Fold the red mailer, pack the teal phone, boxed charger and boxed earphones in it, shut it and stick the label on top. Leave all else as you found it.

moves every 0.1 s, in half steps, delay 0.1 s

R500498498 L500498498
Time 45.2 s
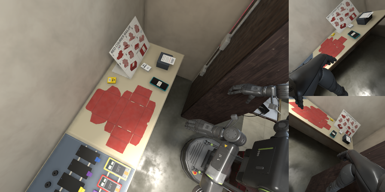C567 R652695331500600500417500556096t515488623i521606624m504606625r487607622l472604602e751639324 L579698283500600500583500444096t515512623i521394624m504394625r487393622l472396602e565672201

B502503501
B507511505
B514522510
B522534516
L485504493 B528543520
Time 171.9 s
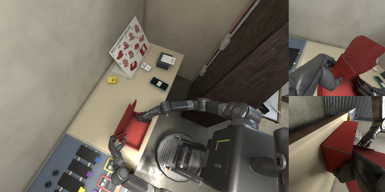C567 R491743313427556540456506410004t513538623i524557625m505557624r489556621l473556610e609729330 L464717273538547580591496459031t515476623i521430625m504429625r488428621l472428609e531724188

L498498489t501513500i500494500m500493500r500493500l500493500
Rt511535481m500492497 L497496485m500497500r500496500
L495496483t501510499i500492500m500493500r500492500l500492500
L494494478t500502500
L482488459t499497501
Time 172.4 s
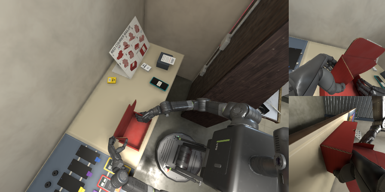C567 R491743313427556540456506410004t513538623i524557625m504557624r489557621l473556610e609729330 L464716269538547580591496459060t516495623i521420625m504420625r487419621l472417610e531724185

L470482439t499494501
L460472428
L464466437498500502500i500503500m500502500r500503500l500502500
L475458464490500508500i500501500m500500501l500504500
L488452491482500517500t500494500i500503500m500501500r500506500l500506500
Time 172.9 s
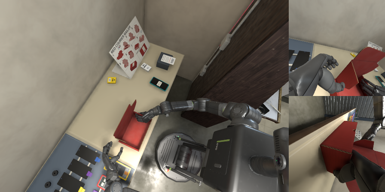C567 R491743313427556540456506410004t513538623i524557625m504557624r489557621l473556610e609729330 L457711255537548579591496459056t515489624i521419625m504418625r487419621l472416610e525719178

L496444509472500527500t500497500i500502500m500502500r500502500l500501500
L499432516464498533500t500495500i500505500m500505500r500505500l500504500
L500412529458496542500t500496500i500505500m500505500
L505398542454494545500t500496500i500505500m500505500r500505500
L511406553454494545500t500496500i500505500m500505500l500504500
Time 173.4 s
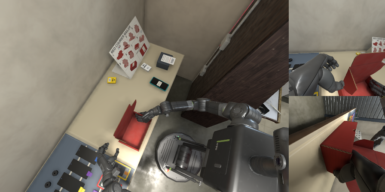C567 R491743313427556540456506410004t513538623i524557625m504557624r489557621l473556610e609729330 L455698256523571566591507460046t515484624i521424625m504422625r488424621l472422610e518711178

L516428559457492540500t500496500i500505500m500505500r500505500l500504500
L520460561463492531500t499496500i500504500m500505500l500504500
L524482562466492524500t499496500i500504500m500505500r500504500l500504500
L526498563472494517500t500496500i500504500m500505500r500503500l500505500
L528500561474494515500t500496500i500504500m500505500r500504500l500505500
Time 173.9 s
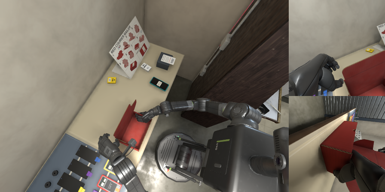C567 R491743313427556540456506410004t513538623i524557625m504557624r489557621l473556610e609729330 L458684269493593536589521461032t515478624i521431625m504431625r488431621l472428610e506697190

L526500552479494512500t500496500i500504500m500505500r500504500l500504500
L522500543483496511500t500496500i500504500m500505500r500504500l500505500
L516500532488498508500t500496500i500505500m500505500r500504500l500506500
L514500523491498506500t500496500i500505500m500504500r500504500
L511500517493498505500t500495500r500503500
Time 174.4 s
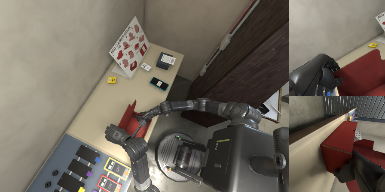C567 R491743313427556540456506410004t513538623i524557625m504557624r489557621l473556610e609729330 L463685279484596521589524460019t515472624i521438625m504439625r488437621l472437610e505693200

L511498517493498503500t500495500i500504500m500504500r500504500l501503500
L509498514493498503500t500495500i500505500m500505500r500504500l501506500
L508498512495498503500t500495500i500505500m500505500r500504500l500506500
Rt512535480m500492496 L506500509497500504500t500495500i500505500m500505500r500505500l500506500
L505500507498500502500t500495500i500505500m500505500r500504500
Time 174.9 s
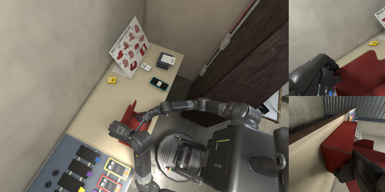C567 R491743313427556540456506410004t513538623i524557625m504557624r489557621l473556610e609729330 L465685282481597516589524461006t515465624i521444625m504444625r488443621l472443610e505692203

L503500505t500495500i500504500r500505500
Lt501494498i500503499m500501499r500506500l501502499
Lt502485494i499507496m500503497l501503499
Lt503477490i499510495m500505497r501503499
Lr501504498
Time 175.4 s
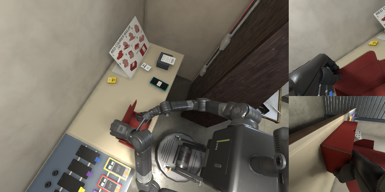C567 R491743314427556540456506410004t513538623i524557625m504557624r489557621l473556610e609729330 L466685283480597515589524460000t515462624i521449625m504448625r487448622l472446610e505692204

Li499510496r501505498
L502500500501498504500r500504498
L509502498508498520500
L516506493517498538500r501505498
L520512492522500550500
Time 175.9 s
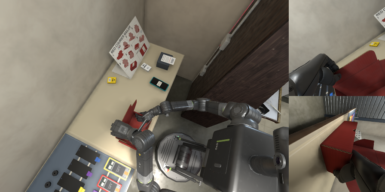C567 R491743314427556540456506410004t513538623i524557625m504557624r489557621l473556610e609729330 L466685283473595518586532461000t515462624i520449625m504448625r487448622l471446610e506693203

L520518492525500554500
L518528493525498554500
L515538495525498554500
L509552498524498552500i500511495r501506497l502506498
L502566500524498552500e562566450
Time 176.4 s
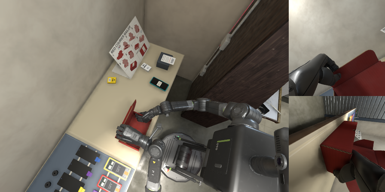C567 R492743314427556540456506410004t513539623i524557625m504557624r489557621l473556610e609728330 L470687281433565536559576474000t515460623i520448625m504447625r487447623l471444610e516711186

L493576505524498552500i500512495m501506497r501505498l501504499e563562462
L484578509524498552500e560554478
L475578513522500550500e549542500
L468572518521500547500e529524518
L474552515514502532500e512510521
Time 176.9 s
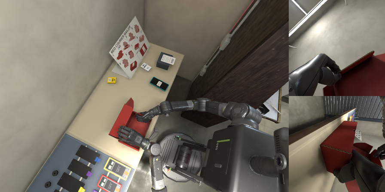C567 R492743314427556540456506410004t513539623i524557625m504557624r489557621l473556610e609728330 L466701283413524543522597491000t515462624i521448625m505447625r488448622l472448609e528721182

hold
L497514505
hold
hold
L501506504497500493500t501488496i500506498m500503499r500502499
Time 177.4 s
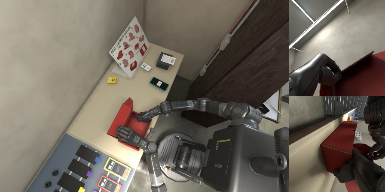C567 R492743314427556540456506410004t513538623i524557625m504557624r489557621l473556610e609728330 L464703283412516544515599494000t515462624i521448625m505447625r488448622l472448609e528722184

L504502503496502491500t500501500i500501500m500501500r500501500
L506496501495502487500i500499500m500499500r500499500l500499500
L508492500493500484500t500499500i500500499m500500499r501500500
L508486500492498482500t500499500m500499500r500499500l500499500
L511484498492500480500i500501500
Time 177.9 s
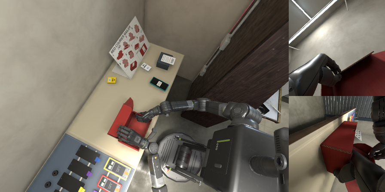C567 R492743314427556540456506410004t513539623i524557625m504557624r489557621l473556610e609728330 L466702283413524544522597490003t515464625i521446625m504446625r488447623l472448609e528722182

L515480497492500480500t500505499i500493500m500493500r500492500l500494500
L518478493492500480500t500503499i499495500m500495500r500495498
L524470491490500480500t500508499i499489499m500490499r500488499l500490500
L531464488490500480500t500503501i499494500m500494500r500496499
L547456481490500478500t500507501i500490500m500491500r500492500l500492500
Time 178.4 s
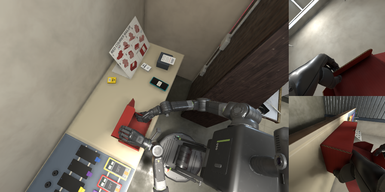C567 R491743314427556540456506410004t513539623i524557625m504557624r489557621l473556610e609728330 L471697281419541542538591483017t515469624i520438625m504437625r487437621l472439609e528722181

Rt510527488i496482492m501493497 L558454475489500473500t500508500i500492500m500492500r500492500l500490500e483488503
R504516503t504510497i498494498m500498499r500499500 L560464468487502467500t500506500i501495500m500495500r500493500l500491500e481486502
Rt500499500i500501500m500501500r500501500l500501500 L551480460485504456500e477482501
R502514502i500502500r500502500l500502500 L540496445484506439500e474476497
R502508502i501500500r500501500l500501500 L532502433483510423500
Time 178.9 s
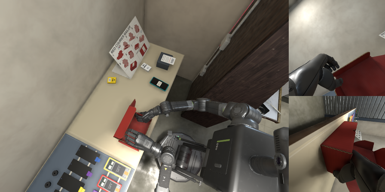C567 R492744313428557540456507410008t512536623i525559625m504558624r489558621l473557610e609729330 L485690271439570537565571473033t514477625i521429625m504429625r487429621l472427609e523718181

R500502502i500500499l500501500 L523508427481514414500
R500498502t501497500i500503500m500504500r500503500l500504500 L519510430479516414500
R500494500502502500500t502491500i500508500m500510500r500508500l499510500 L512514443478514430500
R500484500t502493500i498505500m500506500r499504500l500507500 L507516458476514448500e470462488
R505460497500504502500t501492501i497507500m500508501r499507500l501508500 L503520476475520474500e470456469
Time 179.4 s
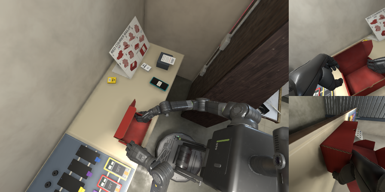C567 R491743314429557541455508411021t514530623i525565625m504566624r488564621l472565610e608728330 L491695256494596526589517457033t514477625i521429625m504429625r487429621l472427609e516710179

R511436494500506502500t501496501i497503500m500503501l500505500 L499520487475528495500e472454457
R519426490500508500500t500494501i498505500m500505501r500508500l500508500 L499526496474540515500e485468456
R522426490498512500500t500497500i499502500m500501500r500503500l500504500 L500528498474552525500
R530440494488516499500t500494500i499505500m500505500r500506500l500506499e498510479 L504534499472566535500
R535450497476522499500t501498500i500502500m500501500r500502500l500502500 L504536499471576543500
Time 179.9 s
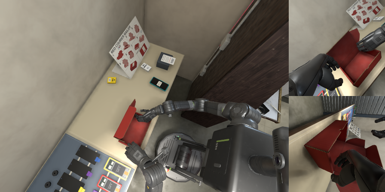C567 R495728312432558544448505414033t514523624i521571625m504571625r488571621l473573609e606729328 L490701254489599506566512426033t514477625i521429625m504429625r487429621l472427609e513702169

R542460503460528494500t501494500i500506500m500506500r500506500l500506500 L504540499471584549500
R548460506451536492500t500498500i500502500m500502500r500502500l500502500 L504544499473588552500
R550464513439540489500t500493500i500506500m500506500r500506500l500506500 L505548497475588550500
R552468515433542488500t500498500i500502500m500502500r500502500l500502500 L503550496478584548500
R547474520431542488500t500493500i500507500m500507500r500507500l500506500e506510473 L501552496483572543500
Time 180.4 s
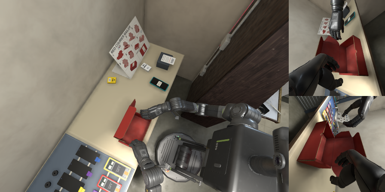C567 R506720313446577535429480433045t515517624i521577625m504577625r488578621l473580610e608732321 L489710253456590504505507400033t514477625i521429625m504429625r487428621l472427609e515699158

R542478525431540486500l500505500e504504489 L498554498486560538500
R533482529433536486500e499502494 L496554497490544529500
R524486532437530487500e498500502 L494556499494528521500t501498500i500502500m500502500r500502500l500502500
R511490537437528487500e490498500 L485566505499514512500t501495499i500501500m499500500
R501492545435530486500e491492512 L472574515503506507500t501489498i500503500m500502500
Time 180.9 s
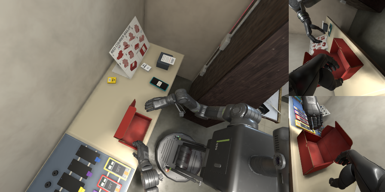C567 R515716319462593497410463478056t515511624i521582625m504583625r488583621l473586610e608734318 L487725253438576518465493407030t515475624i521430625m504430625r487430621l472428609e521699149

R491494551431532488500e488490518 L461572522503500505500t500498500i499500500m500500501
R484496558427534489500 L453564527502500509500t500495499i500503500m500502500r500503500l500503500
R475498562426532491500e479492512 L451550529506500522500t500503501i500501500r500502500
R468498563426532491500e478488516 L449538530511502533500t500499500r500505500l500504500
R465500562430530492500 L458526524511502533500t501488497i500506499m500504499r500503500
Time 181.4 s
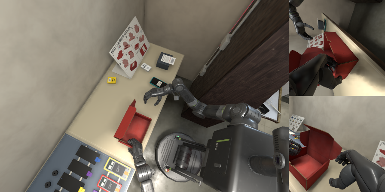C567 R510715331464581453407472523056t515511624i521582625m504583625r488583621l473586610e604731321 L476739259429567522465493407023t515471624i521433625m504432625r487433621l472432609e523706154

R459502559432528494500e470488508 L470516516509500526500t500498500i500504500m500505500r500504500l500504500
R450504553439522499500e469486510 L484508507505500515500t500500501r500505500l500505500
R439506547446518503500e473482521 L493504505t499508502i500502501m500504501
R414516539452514506500e459476520 L498502502i500504500m500504500
R391526532456514507500e445468519 L500502502t501493498i500504499m500502499r500503500l500503500
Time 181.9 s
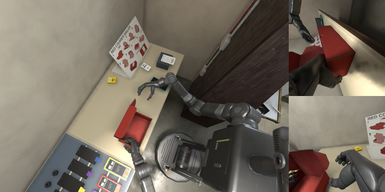C567 R496716342454550426413492548056t515511624i521582625m504583625r488583621l473586610e597727325 L471742262421557525466493406017t515470624i521438625m504438625r487440621l472438609e525710156

R383532522461512508500e439462520 Lt502478493i499509497m500504498
R394532517470512506500e443460519 L498500500t500496500i500504500m500504500r500504500l500505500
R435520509483508503500e463474511 L500502500t499506502i500497501m500503501r500505500l500505500
R473508502e485488503 L500504498t501496499i500502499m500499500r500501499l500501500
L502512498t503478491i500509496m500502498r500502499
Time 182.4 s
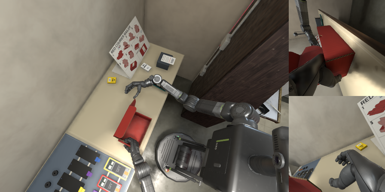C567 R475721346448531421417501555057t515511624i521582625m504583625r488583621l473586610e585720329 L470743262421557525465493406010t515466624i521440625m504442625r487444622l472443609e525710156

L502514498t505465483i499519493m501508496r501505498l501500500
L504514499i499518493m501509496r501505498
Lr501506498
Lm500507497l500501500
hold
Lt506468484
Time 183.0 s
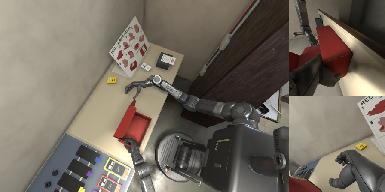C567 R476721346447531421417500555057t515511624i521582625m504583625r488583621l473586610e586720329 L470743262421556525465493406004t514462623i520443624m504443624r487443621l473444609e526710156

hold
hold
R504496501
hold
hold
R502498500
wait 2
R489510473e502508488
R479520446500502502500e507512487
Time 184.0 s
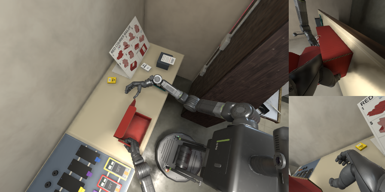C567 R476721346447531421417500555057t515511624i521582625m504583625r488583621l473586610e586720329 L470743262421556525465493406004t514462623i520443624m504443624r487443621l473444609e526710156

R481524433e517516487
R495516444500502500500t500498500i500502500m500502500r500502500l500502500e527516496 L502512498t507469484
R518510461500506500500e540524496
R536504473500508500500t500498500e551530490
R545496481500516498500
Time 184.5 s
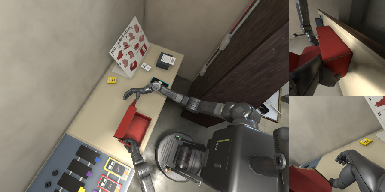C567 R475725333445531423418500558059t515510624i521584625m504584625r488585621l473588609e594726326 L470743262421556525465493406004t514462623i520443624m504443624r487443621l473444609e526710156

R547488481503520496500t500498500
R547478473508520493500 L502512498
R542468466512512490500t501497500
R522462455515496487500t501496500
R499466447515480487500t502498500i500497500m500497500r500497500l500498500
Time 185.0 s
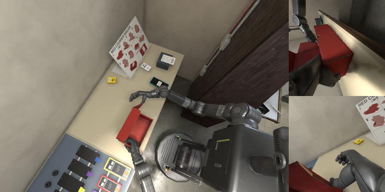C567 R485721328437538432426500568056t514513624i521584625m504585625r488585621l473588610e603731322 L470743262421556526464494407004t514462623i520443624m504443624r487443621l473444609e525710156

R477476446512468490500t501502500i500498500m500499500l500497500
R466488450508466493500t502509500i500495500m500497500r500495500l500495500
R467494464503474496500t503519497i500490499m500495499
R475496474500484498500t503520496i500488499m500493499r500495500l500495500
R483498482500490500500t503523493i499485497m500490498
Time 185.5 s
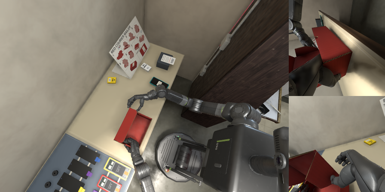C567 R481717317455547424414500551042t514523624i521578625m504581625r488580621l473582610e595726327 L470743262421556526464494407004t515462623i520443625m504443624r488445621l473444609e525710156

R487500485500494500500t500489503i500500501m500499501r500498500l500500499
R488500487500494500500t499487504m500502501r500495500l500496500 Lt506469484i500519492m500505498
R491502486500496500500t499484504i500505501m500500501r500498500l500499500
R492500490500496502500t500497501i500499500m500499500r500495500l500494500
R496500491t501509498i500495499m500497499r500495500l500494500
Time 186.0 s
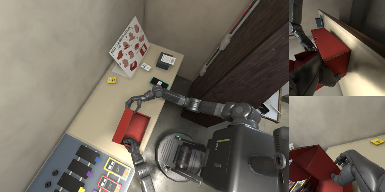C567 R479717314460547422411500546035t514525624i521573625m504576625r488575621l473578609e591724327 L470743263421556526465494406004t517462623i524443625m504444624r488447620l473444609e526710156

R495500493500498500500t503521495i500489498m500495499r500495500
R495500493500498498500t503524493i500488498m500494499l500497500
R495500495499498496500t504526490i500486496m500494498
R495502495499498496500t502516494i499488497m500496499
R495502493499498496500t502513495i499484495m500494499r500496500l500496500
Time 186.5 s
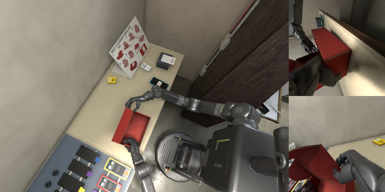C567 R478717313462547420410501544009t516543619i521566624m504569624r488569621l473571609e590724327 L470743263421555526466494406004t518462623i525443625m504445624r488447620l473444609e526710156

R495502493499498496500i499484495r500495500l500495500
R495504493497496495500t502513495i500483495m500495499r500495500l500495500 Lt503468483i494519491r500501500
R495504493497496495500t502516493i500484495m500495499r500496500l500496500
R496504491t502517492i500484495m500495499
R498504491499498496500t502519490i499484494m500495499r500497500l500497500
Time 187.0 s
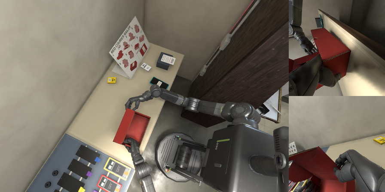C567 R477717312465546419409504542000t516546620i521559623m504562623r488564622l473565609e588722327 L471744262421556525466494406004t514462623i516443624m503444624r488446621l473444609e526710156

Ri499483494r500495498l500497500
R500508492499498496500t502520490m501495499r500495498
hold
Rt502521489m500494498l500499500
R498506491500498498500
hold
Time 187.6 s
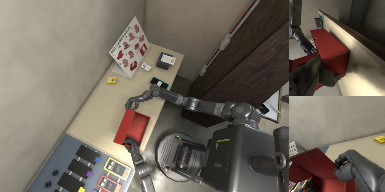C567 R477717312465546418409506542000t516546620i522558624m504561623r487562621l473561609e587722327 L471744262421556525466493406004t514462623i516443624m503444624r488446621l473444609e526710156

R500510492t502522489i498483493l500499500
R501514494
R503518496
R502520498
R503520496
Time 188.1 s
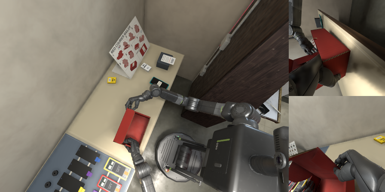C567 R477718313466546418409506542000t516546621i523558624m504561623r487562621l473560609e588722327 L471744262421556525466493406004t514462623i516443624m503444624r488446621l473444609e526710156

R503518496
Rt501521489i497482493m501493497
R502512492
hold
hold
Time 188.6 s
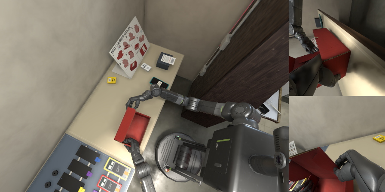C567 R478720314466546418409506542000t515546621i519558624m505561623r487561621l473560609e589722328 L471744262421556524466493406004t513462623i516443624m503444624r487446621l473444609e526711156

hold
R500504490t501512495i501490497m500496499r500498500l500499500
R501502488t501500500i501500500m500499500r500500501l500499500
R501500488t500499500i500501500m500501500r500501500l500501500
R502500488t500501500i499500500m500500499r500500499l500501500 Lt508468484i503520491
R504498489t500500499i499499500m500500499r500500499l500502500
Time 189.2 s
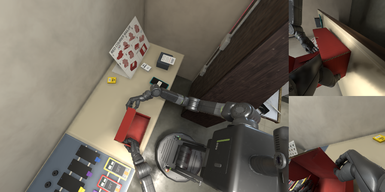C567 R478720314466547419409506541002t515544621i520560625m505562624r487562622l473560609e589722328 L471744262421556524466493406004t513462623i516443624m503444624r487446621l473444609e526710156

R504496489i500499500
R504492489t500492500i500505499m500506500r500506500l500508500 Li496516493
R504492489t501490502i501504500m500505501r500505500l500506500
R504492491t501481503i501510500m500511502r501509500l500509500
R505492497t502483502i502508500m500506501l500505500 Li497517492m501504498
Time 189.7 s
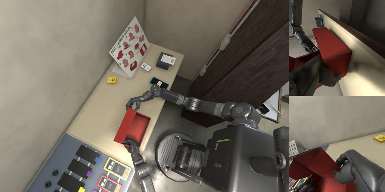C567 R479718311467547418409506541017t514535622i519566625m504568624r487568621l473567609e589723327 L470743262421556525466494406004t516462623i523443625m504444624r488446621l473444609e526710156

R504492501t502481501i502510500m500507501r501507501l500507500
R504494503t502486500i501504500m500502500r500502501
R504494503t502487500i500503501m500504500r500503500l500506500
R507494506t501490500i500502501m500504500r500503500l500506500
R509496508m500503500
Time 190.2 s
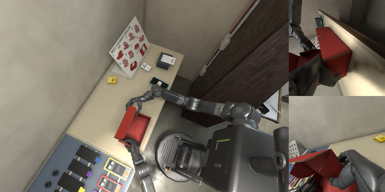C567 R480717311467547418409506541051t516510624i521576625m504576625r488576621l473577609e590723328 L470743262421556525466493406004t516462623i524443625m504443624r487444622l473444609e526711156

R510498512t499500500i500504500m500503500r500504500l500505500
R511496515t499505500
R514494519i500504499m500504500r500504500l500504500 Lt506469484i496518492r500505498
R516488532
R519482547i500502500 L501512496
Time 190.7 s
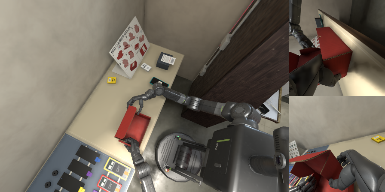C567 R483716315467547418409506541056t515510624i521581625m504581625r488581622l473584609e592723330 L470743262421556525466493406004t515462623i521443625m504443624r487444622l473444609e526711156

R524474572 L498504500i499519491r501505498
R534472589502500498500t500498500i500502500m500502500r500503500l500502500 L493498503
R553476599513496497500t500494500i500506500m500506500r500507500l500505500 L481496510
R570484594528490494500t500498500i500502500m500502500r500502500l500502500 L467496520500502500500i504520491
R584488589547484489500t500494500i500506500m500506500r500506500l500505499 L455496529
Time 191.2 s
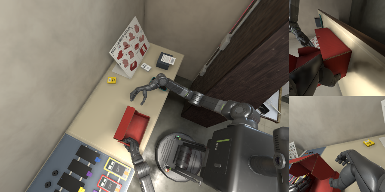C567 R491711334468551420409506540063t515508624i521586625m504586625r488587622l473589609e598717342 L468743263421557525465493406004t515462623i516443624m504443624r487445621l473444609e523709158

R589488582560482486500t500498500i500501500m500502500r500501500l500502500 L445496538
R581490570560482486500t500493500i500507500m500507500r500507500l500506498 L436496542502502500500
R567492553551484488500t500492500i500507500m500507500r500507500l500506498 L429496546
R541494531532488492500 L423498547502502500500
L420498549
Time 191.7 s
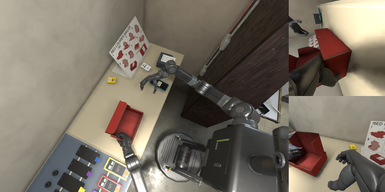C567 R509710351483582445404500530077t515501624i521593625m504593625r488593622l473594608e607708354 L455743272422557526464493407004t515462623i516443624m504443624r487445621l473444609e516706168

L420498549500502500500
L425498546
L430496542502502500500t505470485i503521490
L437496538502502500500
L448498532
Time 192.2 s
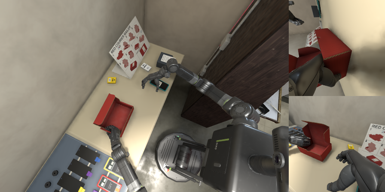C567 R511710353486585449404500527083t515497624i521595625m504596625r488596622l473595607e608707355 L435743285422557527462493408004t516462623i520443624m504443624r487445621l473444609e506697191

L460498524t503477490i499514494m500504499r501503499
L477498512t500492497i499505498m500501499r500501500
Lt499500500i499500500m500499500r499500500
L500498498t500501500i499499500m500499500r500499500l500498500
Ll500499500
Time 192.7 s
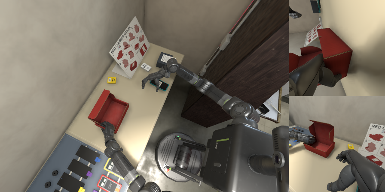C567 R511711353486585449404500527083t515497624i521595625m504596625r488596622l473595607e608707355 L428743290423557528462493408007t516464624i521442625m504442624r486444622l473444609e507696200

L503496496t500500499i500499500m500499500r500499499l500498500
L505496497500498500500t500502500i500497500m500497500r500497499l500497500
L505494497t499508500i500493500m500493500r500491500l499490500
L505492497t499506501i500495500m500495501r500493501l500493500
L507490495499498496500t499508501i501494501m500494501r500492501l500492500
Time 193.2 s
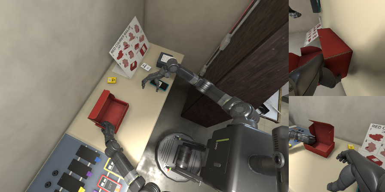C567 R511710353486585449404500527083t515497624i521595625m504596625r488596622l473595607e608707355 L428743289422557527463493407017t515469623i520436625m504437624r487437621l472436609e506696199

L514488491498498489500t500504501i501497501l500495500
L530478482493496476500i501498500r501497500l500496500
L546466475489496467500t500502500
L553448470488496469500t500503500i500497500m500497500r500497500l500496500
L554438468492498478500t500503500i500497500r500497500l500497500
